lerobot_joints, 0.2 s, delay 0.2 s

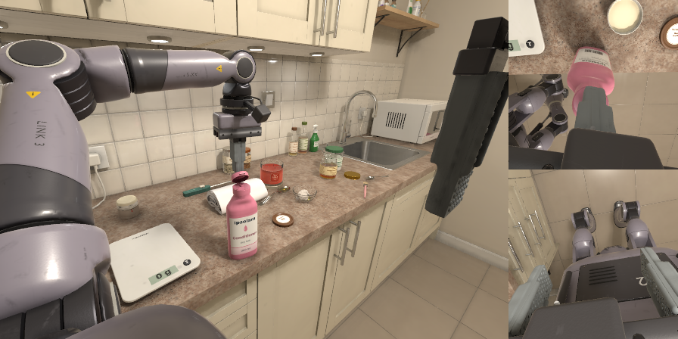R joints 134 -4 -74 70 -49 112 -90, 274 52 1272, 0 0 -100, 0 -100 0, 94. L joints -5 127 8 87 -54 93 -100, 371 495 1145, -1 1 -100, 98 -21 -1, 0. Torso joints 369. Camera 113 75 1332, 55 75 -37, 81 -59 0
{"right_j1.pos": 134.3, "right_j2.pos": -4.2, "right_j3.pos": -73.5, "right_j4.pos": 70.4, "right_j5.pos": -49.3, "right_j6.pos": 112.1, "right_j7.pos": -90.4, "right_grip.pos": 100, "left_j1.pos": -5.0, "left_j2.pos": 126.7, "left_j3.pos": 7.7, "left_j4.pos": 87.2, "left_j5.pos": -54.2, "left_j6.pos": 93.2, "left_j7.pos": -99.8, "left_grip.pos": 0, "t1.pos": 369.4}

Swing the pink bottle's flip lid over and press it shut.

{"right_j1.pos": 134.3, "right_j2.pos": -4.3, "right_j3.pos": -73.5, "right_j4.pos": 70.3, "right_j5.pos": -49.3, "right_j6.pos": 112.1, "right_j7.pos": -90.4, "right_grip.pos": 100, "left_j1.pos": -3.6, "left_j2.pos": 125.9, "left_j3.pos": 6.9, "left_j4.pos": 93.4, "left_j5.pos": -54.6, "left_j6.pos": 90.5, "left_j7.pos": -95.3, "left_grip.pos": 0, "t1.pos": 369.4}
